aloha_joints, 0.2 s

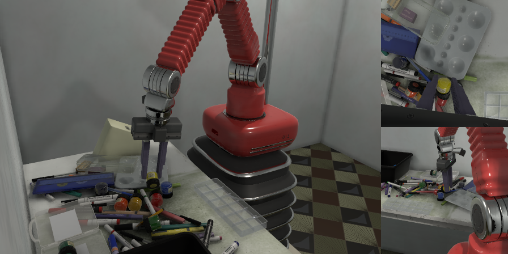R joints 59 32 99 -9 46 -44, 292 -523 63, -7 -10 -99, 15 98 -11, 32. Camera 1095 -832 561, -81 44 -38, 47 88 2
[1.038, 0.563, 1.728, -0.159, 0.804, -0.774, 0.25]

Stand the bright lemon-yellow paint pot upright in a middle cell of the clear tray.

[1.050, 0.500, 1.756, -0.066, 0.803, -0.869, 0.01]
